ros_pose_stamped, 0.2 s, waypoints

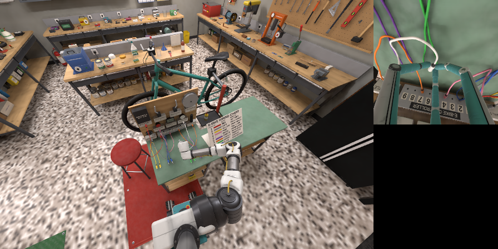R 584 -144 34, 49 -5 -87, 23 97 8, 6, tips 0 -20 198, 3 0 199, -5 1 200. Base. Camera 11 -30 1166, 57 -17 -80, -30 -95 -1
pose: {position: {x: 0.5839, y: -0.1445, z: 0.0339}, orientation: {x: 0.125, y: 0.958, z: 0.009, w: 0.256}}
gripper: {position: 0.0058}
thumb: {thumb_x: 0.0000, thumb_y: -0.0200, thumb_z: 0.1984}
index: {index_x: 0.0032, index_y: 0.0004, index_z: 0.1995}
middle: {middle_x: -0.0046, middle_y: 0.0014, middle_z: 0.1998}
base: {forward: 0.0000, left: 0.0000, turn_left: 0.000}

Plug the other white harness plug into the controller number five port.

pose: {position: {x: 0.6269, y: -0.1289, z: 0.0524}, orientation: {x: 0.071, y: 0.960, z: 0.012, w: 0.271}}
gripper: {position: 0.0159}
thumb: {thumb_x: 0.0000, thumb_y: -0.0084, thumb_z: 0.1950}
index: {index_x: -0.0156, index_y: -0.0092, index_z: 0.1907}
middle: {middle_x: 0.0145, middle_y: -0.0081, middle_z: 0.1912}
